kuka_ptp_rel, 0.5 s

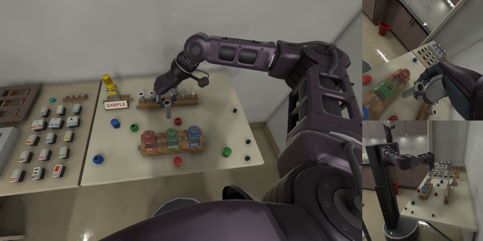R joints 82 51 -86 107 105 -57 -38, 449 -86 247, 1 0 -100, 5 100 1, 20, tips 13 22 104, 20 54 105, 4 55 105, -8 35 48, -18 35 43. Torso joints 773. Base. Head -19 58. Camera 117 -25 660, 51 -17 -84, -32 -95 0

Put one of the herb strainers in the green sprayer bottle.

PTP_REL {A1 -2.35, A2 0.89, A3 -0.68, A4 4.60, A5 0.87, A6 -1.17, A7 -6.70}
GRIP(4.8)
